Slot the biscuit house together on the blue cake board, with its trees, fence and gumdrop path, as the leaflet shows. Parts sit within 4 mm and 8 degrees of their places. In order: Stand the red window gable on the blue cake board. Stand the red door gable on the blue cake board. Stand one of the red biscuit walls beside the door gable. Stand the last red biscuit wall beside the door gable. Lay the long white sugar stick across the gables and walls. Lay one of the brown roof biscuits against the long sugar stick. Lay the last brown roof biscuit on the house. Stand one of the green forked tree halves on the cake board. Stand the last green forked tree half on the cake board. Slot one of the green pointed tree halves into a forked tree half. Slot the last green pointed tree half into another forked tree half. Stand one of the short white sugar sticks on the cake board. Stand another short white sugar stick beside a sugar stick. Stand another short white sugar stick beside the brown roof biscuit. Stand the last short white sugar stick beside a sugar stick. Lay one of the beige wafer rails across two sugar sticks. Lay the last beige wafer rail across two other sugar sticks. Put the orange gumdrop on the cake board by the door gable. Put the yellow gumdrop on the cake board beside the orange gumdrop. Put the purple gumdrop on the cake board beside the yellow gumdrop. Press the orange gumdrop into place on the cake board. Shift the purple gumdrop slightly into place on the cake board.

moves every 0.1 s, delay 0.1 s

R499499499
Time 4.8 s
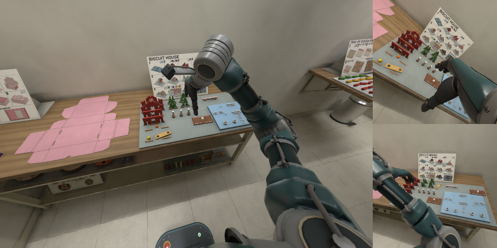C547 R505577347500600500475500597096t515488623i521606624m504606625r487607622l472604602e573583316 E486547

R499497499
R499489499e501491500
R499480498e501482500
R499474498e500476500
R499475498e500477500
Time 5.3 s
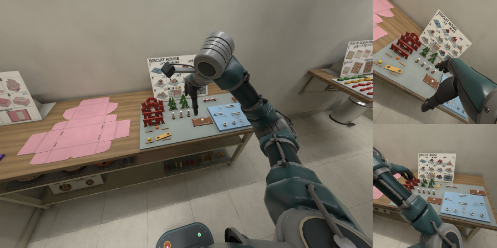C547 R505576347500600500475500597096t515488623i521606624m504606625r487607622l472604602e573583316 E486547

R499476499e501478500
R499481499e502481498
Re503487497
hold
hold
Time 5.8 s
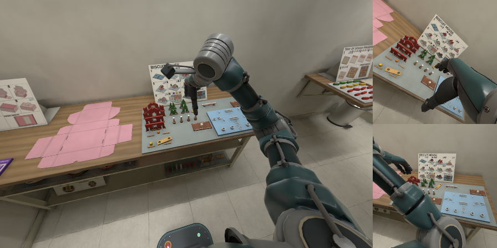C547 R505577347500600500475500597096t515488623i521606624m504606625r487607622l472604602e573583316 E486547

hold
hold
hold
B500498503
B502493512
B504484527
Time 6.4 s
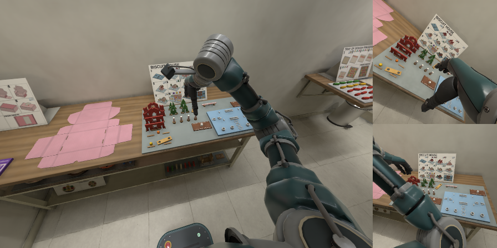C547 R505577347500600500475500597096t515488623i521606624m504606625r487607622l472604602e573583316 E486547

B507475542
R501500500 B509467556
B511461567
B512456575
B513454579
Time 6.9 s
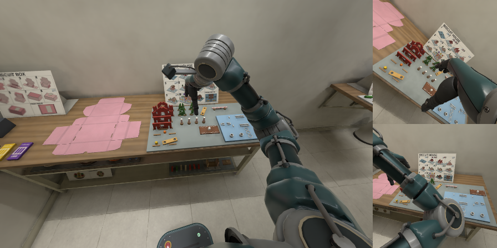C547 R506577347500600500475500597096t515488623i521606624m504606625r487607622l472604602e573583319 E486547

B514454579
B513455577
B512458572
B510463563
B509470552
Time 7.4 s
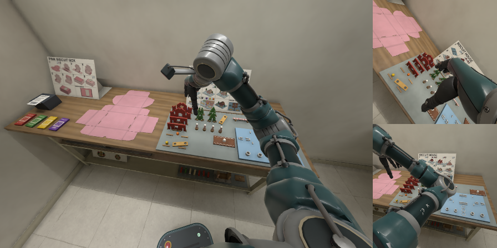C547 R505577347500600500475500597096t515488623i521606624m504606625r487607622l472604602e572583318 E486547

B506478538
B503487523
hold
hold
hold
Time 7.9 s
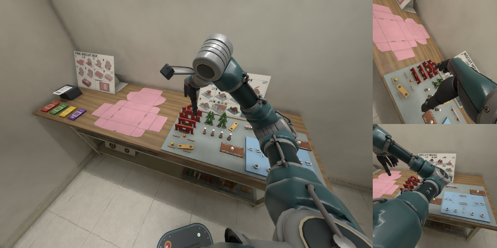C547 R505577346500600500475500597096t515488623i521606624m504606625r487607622l472604602e572582316 E486547

hold
hold
hold
hold
hold
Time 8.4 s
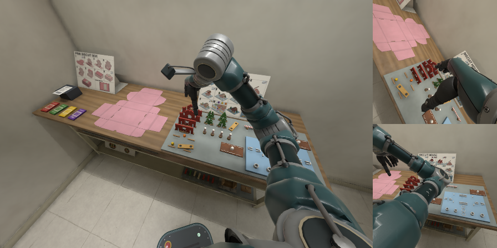C547 R505577347500600500475500597096t515488623i521606624m504606625r487607622l472604602e573583316 E486547

E495500
E474501
E443503
E413505
E399505
E407505
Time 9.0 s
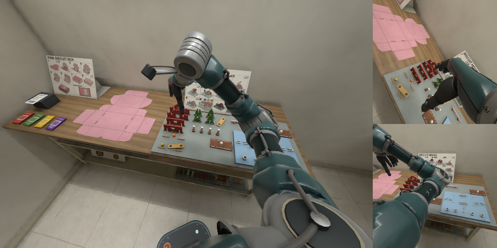C548 R479577345500600500454500589096t515488623i521606624m504606625r487607622l472604602e553582330 E473548

E436503
hold
hold
hold
hold
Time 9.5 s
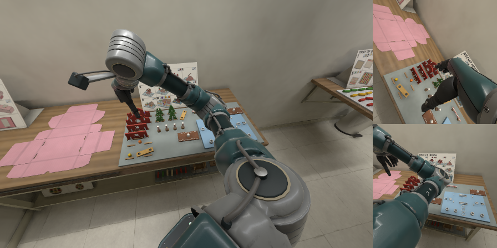C549 R449576334500600500431500573096t515488623i521606624m504606625r487607622l472604602e523582340 E457549

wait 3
Rr500499500
Ri501500500m501500500r500482501l500495503
Ri502500500r501452490l503467506
Rm502500500r502437461l507440489
Ri502500500r502455449l507442460
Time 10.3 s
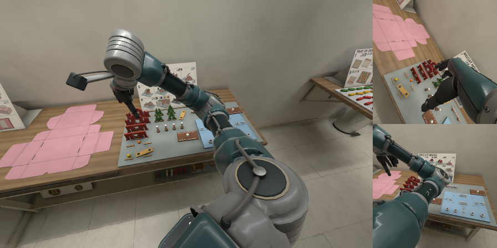C549 R449576334500600500431500573096t515488623i522605624m505606625r488572618l474584609e523582340 E457549

Rr501481459l502469454
Rr501497483l500494469
Rr501500496l501502489
R500500499t500502501i500495501m500498500r500501495l501501496
R498503503500501500500t500507501i500489501m500492500r500501496e506498501
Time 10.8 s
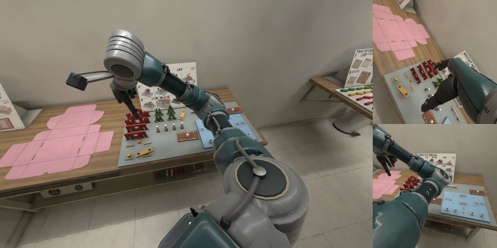C549 R449576334500600500431500573096t515488623i524605624m506606625r490540570l478539561e523582340 E457549

R495506509500503501500t500511501i500486501m500488500e513492503
R493510516500505501500t500512501i500488500m500488500e517489504
R490515522500506501500t500512500i500489500m500488500e520486505
R487520529499507502500t500512500i500489500m500488500e516490503
R485524534499509503500t500512500i500489500m500488500e509499500
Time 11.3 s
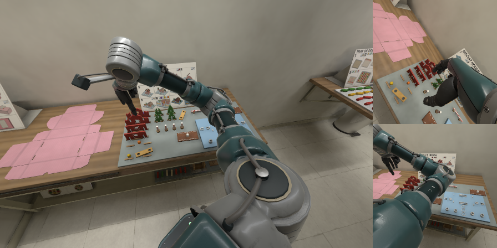C549 R444583344499600499437500578065t515506624i524584626m506588625r490540567l479539560e530577342 E457549

R483526537499510503500t500512500i500489500m500488500
R482529539500511502500t500511500i500495500m500488500
R482530540500511502500t500510500i500494500m500495500
R482530540500511503500t500503500m500495500
R482529541500511503500t500503500
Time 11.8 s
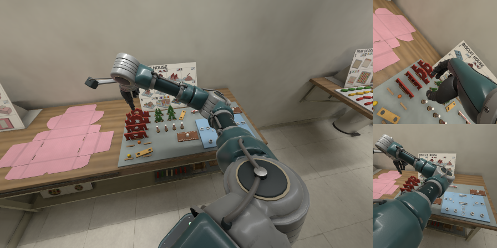C549 R436595361495600497451500587038t515520625i524573626m506574625r490540567l479539560e528580341 E457549

R481529540500510503500t500502499i500498499m500497499r500500499
R481529540500510503500t500501500i500500499m500499500
R481529540499511503500t500501500i500501500
R482529539499511503500i500501500
R482527537500510502500
